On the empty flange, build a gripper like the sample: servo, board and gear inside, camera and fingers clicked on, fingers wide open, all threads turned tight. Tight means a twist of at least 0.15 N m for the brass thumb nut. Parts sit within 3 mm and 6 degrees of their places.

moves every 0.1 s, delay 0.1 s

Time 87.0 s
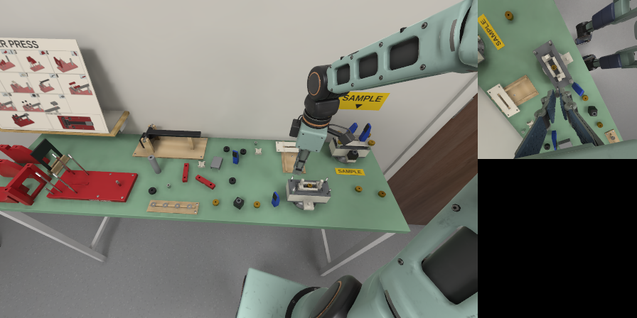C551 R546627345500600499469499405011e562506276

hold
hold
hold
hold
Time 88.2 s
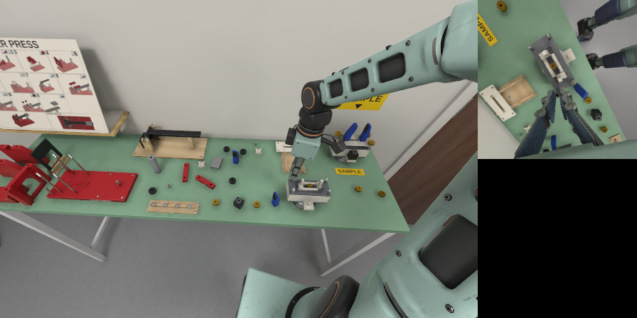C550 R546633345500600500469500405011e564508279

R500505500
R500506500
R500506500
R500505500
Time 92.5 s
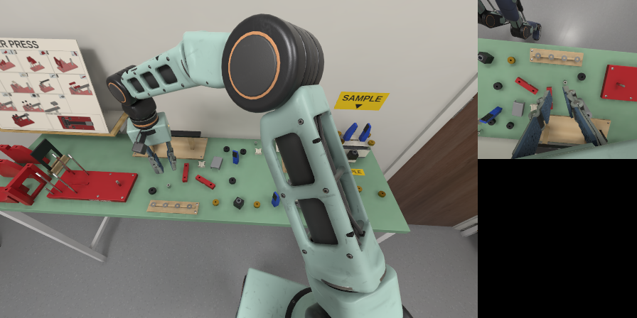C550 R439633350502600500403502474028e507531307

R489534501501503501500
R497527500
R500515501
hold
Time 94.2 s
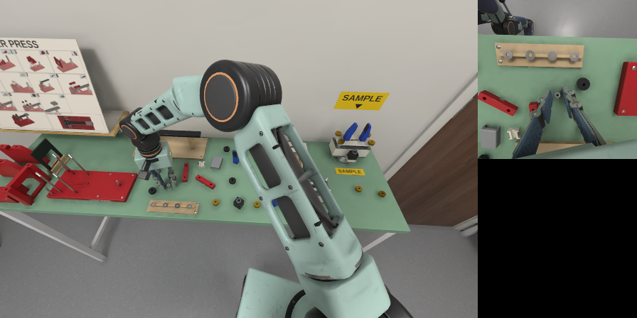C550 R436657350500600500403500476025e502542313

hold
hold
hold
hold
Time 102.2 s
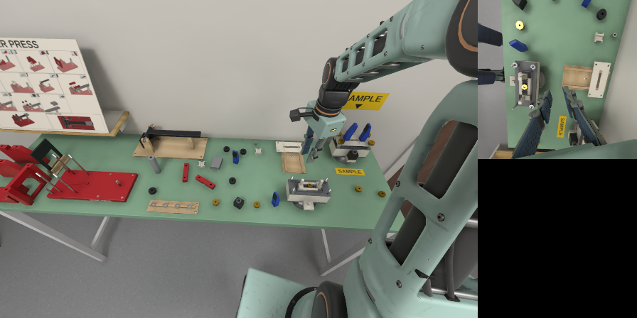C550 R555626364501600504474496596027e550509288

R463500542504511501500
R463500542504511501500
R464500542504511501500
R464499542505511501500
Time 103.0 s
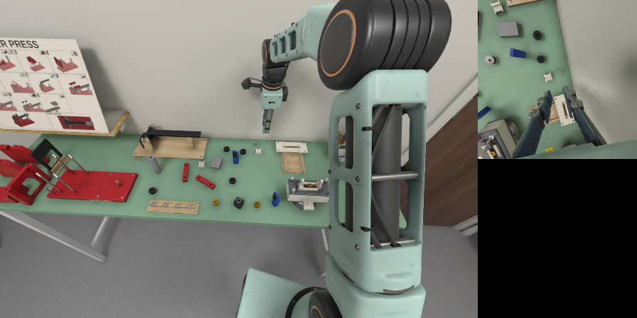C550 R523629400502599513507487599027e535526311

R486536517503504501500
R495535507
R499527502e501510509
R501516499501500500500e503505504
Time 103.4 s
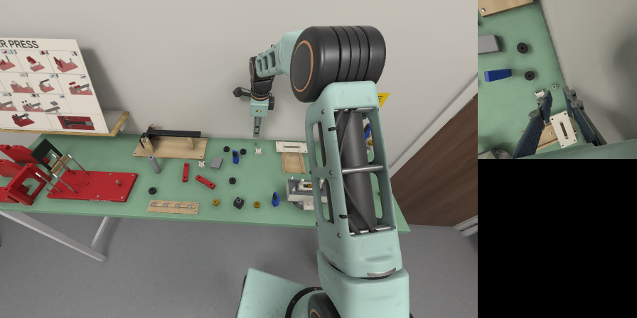C550 R519643405502599515511485598027e532534318

hold
hold
hold
R500508501
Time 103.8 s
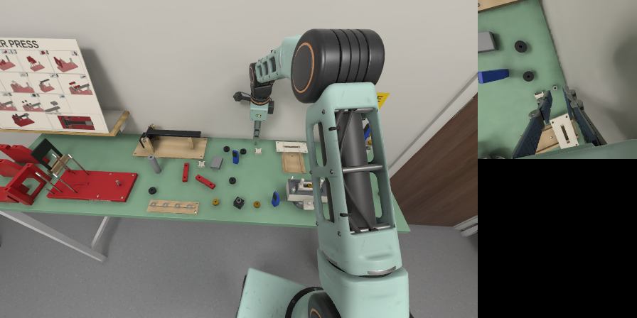C550 R520644405502599516511484598027e533534318

R500515501
R499521500
R499522499
R500520500
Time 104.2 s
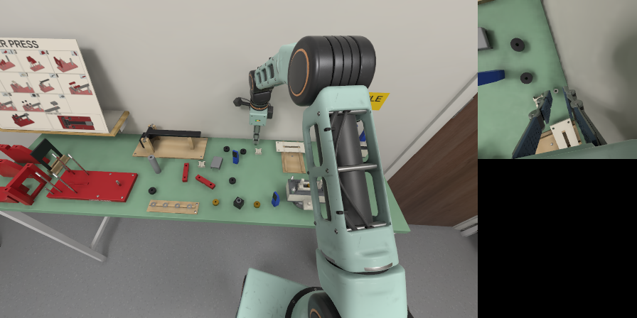C550 R519652405502599516511484598027e532538320

R501516499
R500509500
hold
R500500500
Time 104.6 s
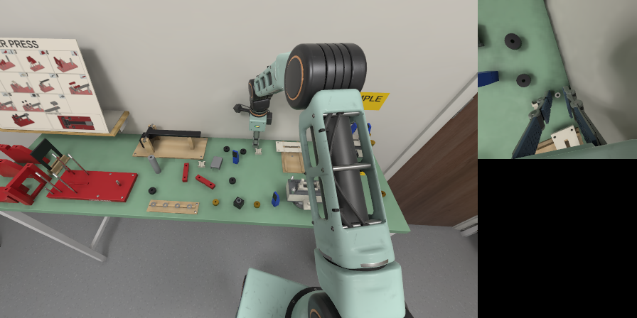C550 R519656405502599516511484598027e532540322

hold
R500500500500500500472
R500500500
hold
hold
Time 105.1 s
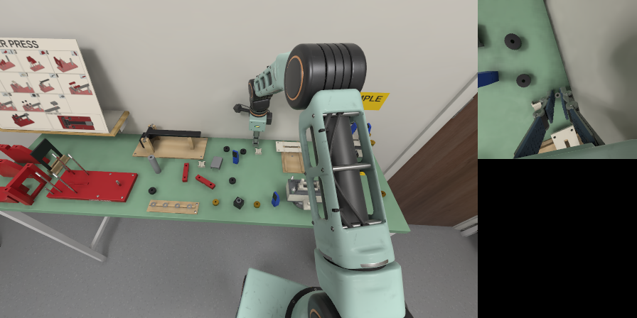C550 R519656405502599516511484598011e532540322

hold
hold
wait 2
R500498500
R500490500
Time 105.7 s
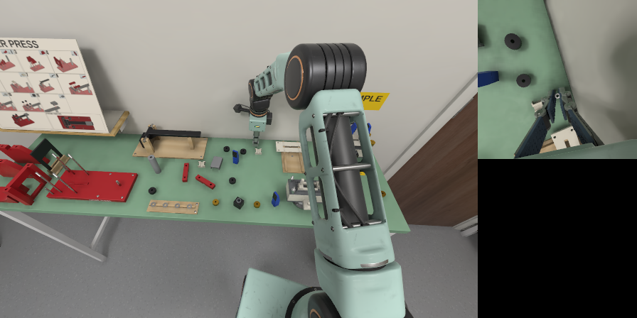C550 R519656405502599516511484598010e532540322

R500479500
R500465500
R500455499
R503449495499501500500
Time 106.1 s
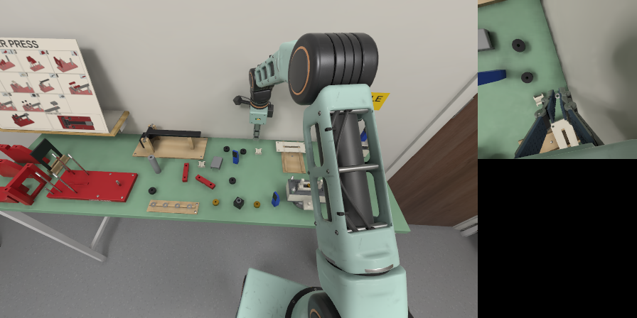C551 R519642405502599516511484598010e532533317

R508451490499502500500
R516461479498504501500
R523474468497506501500
R528485463497507501500
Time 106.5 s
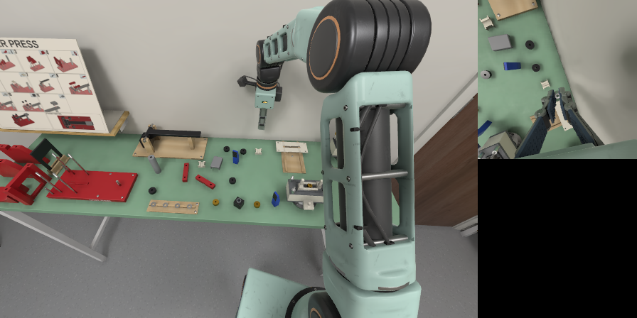C551 R524626398502599515515485598010e535524309

R530493460497508501500
R532497458497508501500e516479473
R531497457496508501500e515482473
R532497457496508501500e511484472
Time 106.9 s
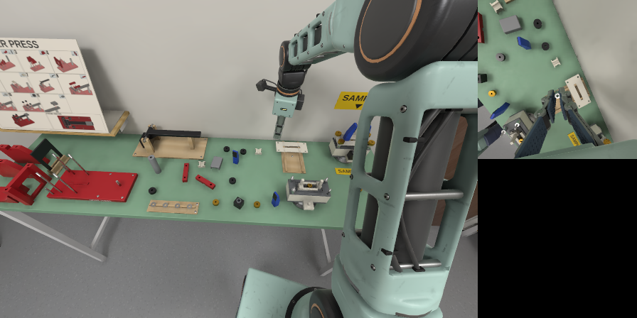C550 R539623378501599511528489595010e542512293

R531497457496508501500
R531497457496508501500
R531497458497508501500
R531497459497508501500
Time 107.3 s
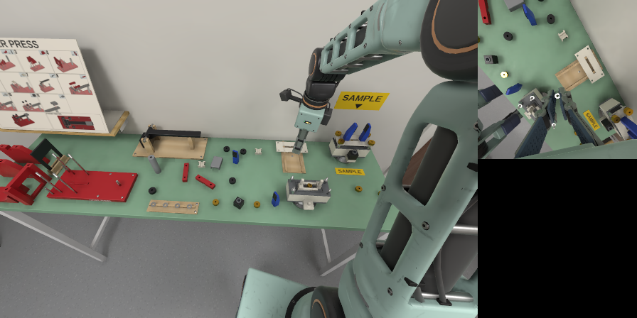C551 R553621359501600507540494591010e545505280

R531496458496508501500
R531496458496507500500
R531498459497507500500
R526506464497507500500
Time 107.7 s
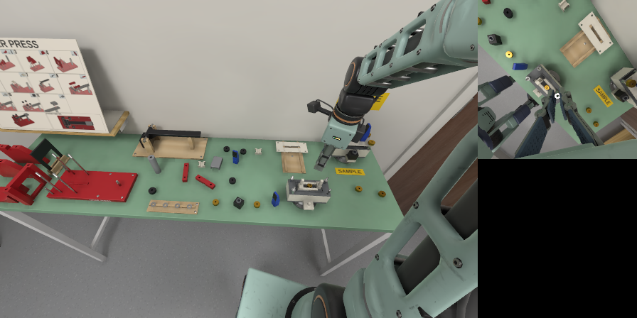C550 R565620343500600503549497587010e547502271

R520514472497506500500
R512520484
R506520493
R502513498
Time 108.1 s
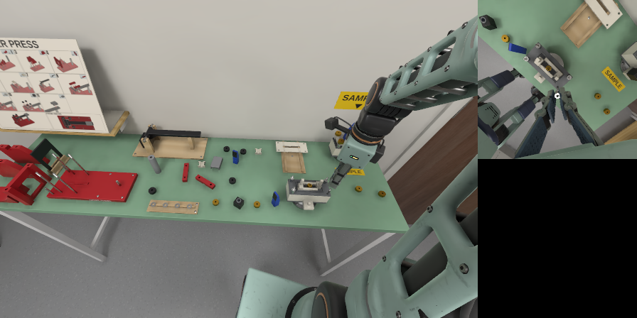C550 R573627332499600500555500584010e548502269

hold
hold
hold
hold
R499503500
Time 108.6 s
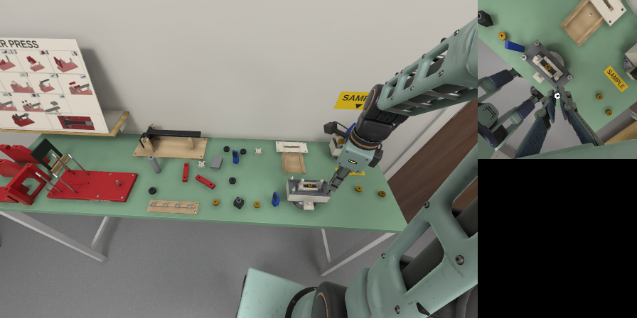C550 R573628332500600500555500584010e549502270

R499505501500501500500
R499506501
R500505500
R500505500
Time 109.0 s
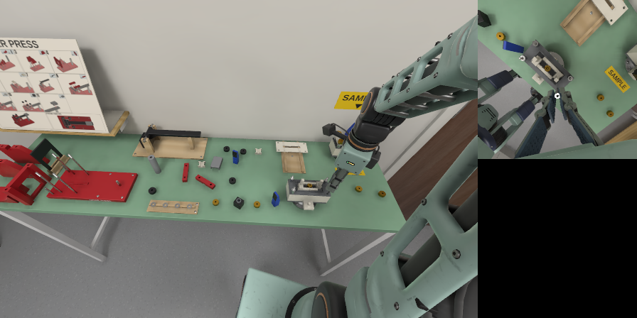C551 R573630332500600500555500583010e549502271

R500506500
R500500500
hold
hold
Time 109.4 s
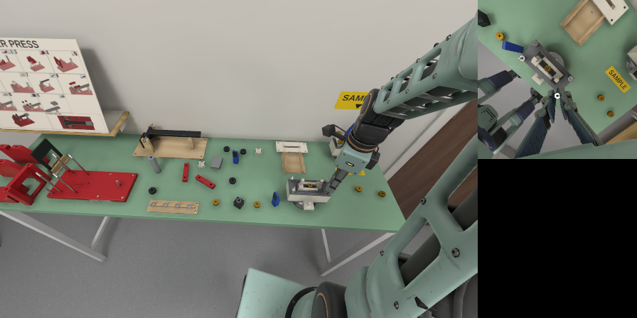C551 R573631332500600500555500583010e549503271

R500500500
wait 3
R500501500
R500502500
R500503500
hold
R500503500
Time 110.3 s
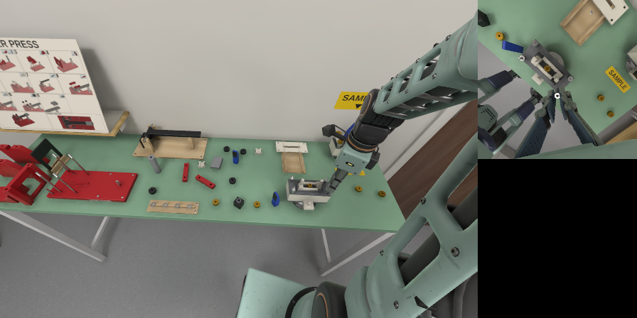C550 R573631333500600500555500583010e549503272

hold
R499502501
hold
R499503500
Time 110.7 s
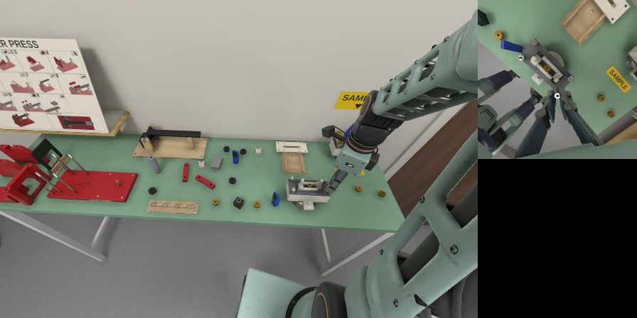C550 R573632333500600500555500583010e549503272

R500503500
R500503500
R500502500
R500502500499500499500
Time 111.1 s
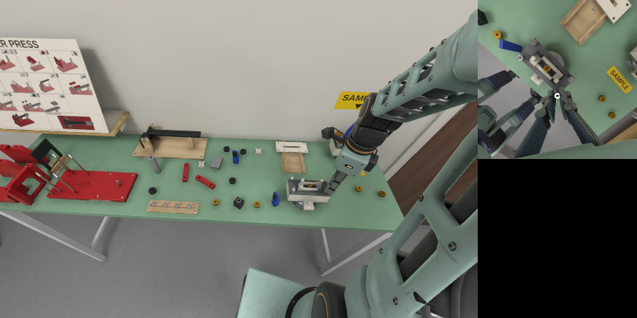C550 R573633332500600500555500583010e549503273

R500503500
R500503501500500500500
R500503500
R500503500
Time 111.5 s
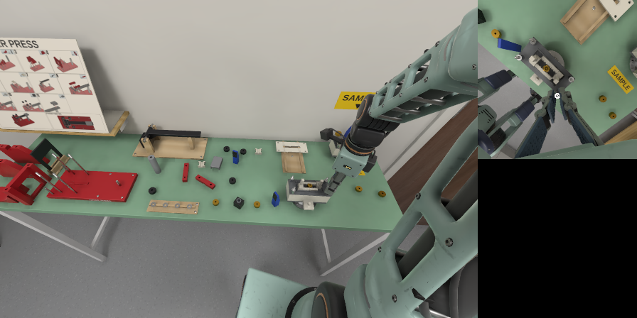C550 R573634332500600500555500583010e550503274

R500503500
R500503500
R500503500
R500503500
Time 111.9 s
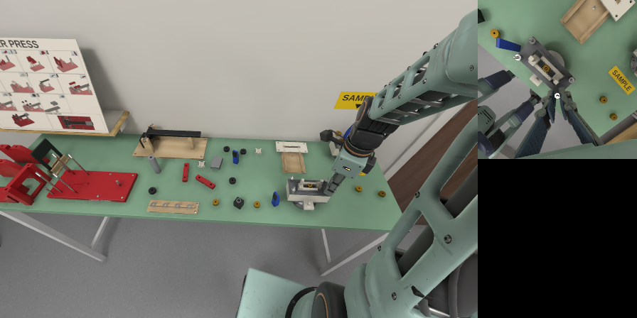C550 R573636332500600500555500583010e550504275

R500503500
R500503500
R500503500
R500503500
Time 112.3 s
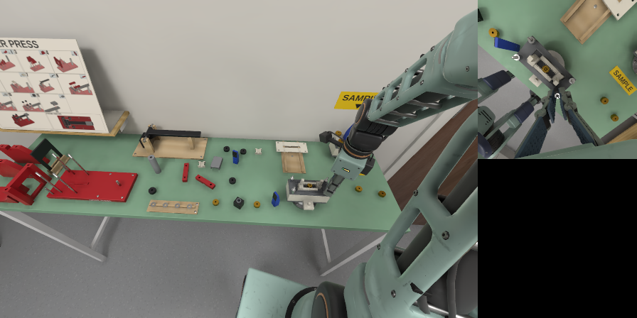C550 R573637332500600500555500583010e550504276

R500503500
R500503500
R500503500
R500503500
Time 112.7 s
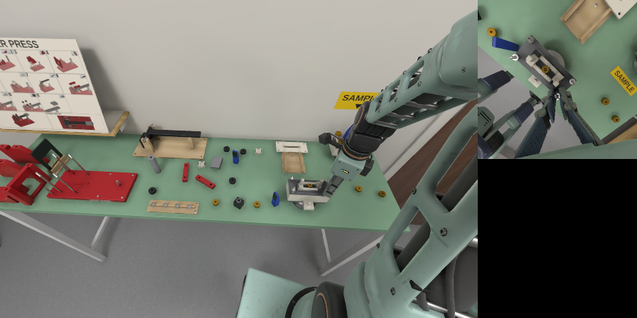C550 R573638332500600500555500583010e551505277

R499503500
R499504500
R500505500
R500504500
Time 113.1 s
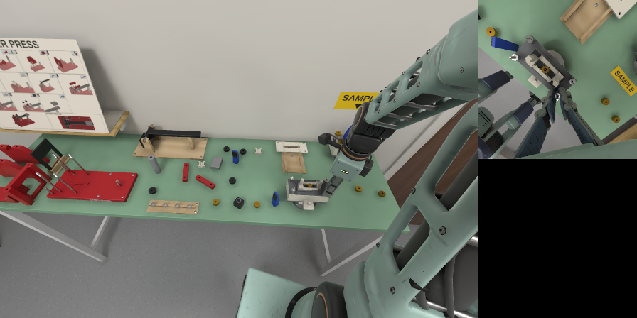C550 R573639333501600500555500583010e551505278

hold
hold
R499503499
R500500501
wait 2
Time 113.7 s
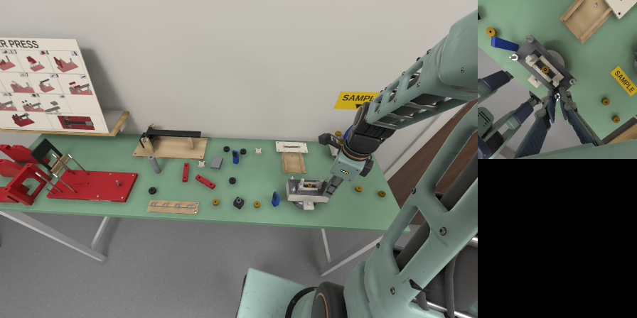C550 R573638333500600500555500583010e550505277

hold
hold
R500500500500500500510
hold
hold
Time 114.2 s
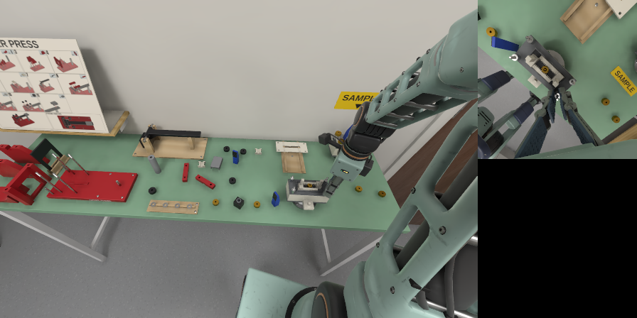C550 R573639333500600500555500583017e551505277

hold
hold
hold
R500490500500500500540
R500478502500500500540
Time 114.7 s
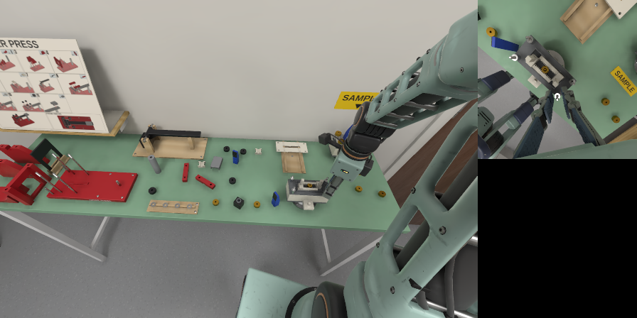C551 R573637332500600500555500583020e550504276

R498466510501498500540
R496463520500496500539
R492473534500493500500
R490487546500489500500
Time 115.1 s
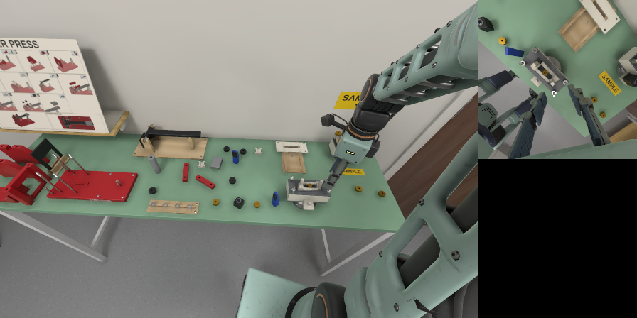C550 R572624339500600501552499586059e548502271

R488499552500488500500
R488504554501488500500
R488506553502487500500
R488506553502487500500
